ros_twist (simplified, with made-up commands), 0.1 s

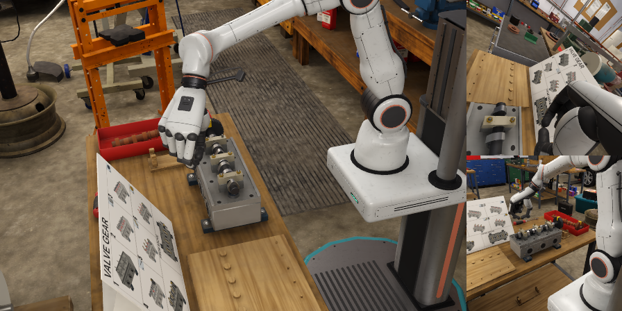R 620 58 183, 1 1 -100, 53 85 1, 0, tips 24 53 155, 26 78 157, 9 63 97, -14 58 86, -31 57 78. Base. Camera 758 1172 958, -17 -81 -56, -97 24 -5

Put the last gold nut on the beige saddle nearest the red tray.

twist: {linear: {x: -0.005, y: -0.240, z: -0.003}, angular: {x: 0.03, y: 0.01, z: 0.90}}
gripper: {position: 0.000}
thumb: {thumb_x: 0.000, thumb_y: 0.000, thumb_z: 0.000}
index: {index_x: 0.000, index_y: 0.000, index_z: 0.000}
middle: {middle_x: 0.000, middle_y: 0.000, middle_z: 0.000}
ring: {ring_x: 0.000, ring_y: 0.000, ring_z: 0.000}
little: {little_x: 0.000, little_y: 0.000, little_z: 0.000}
cmd_vel: {linear: {x: 0.000, y: 0.000}, angular: {z: 0.00}}
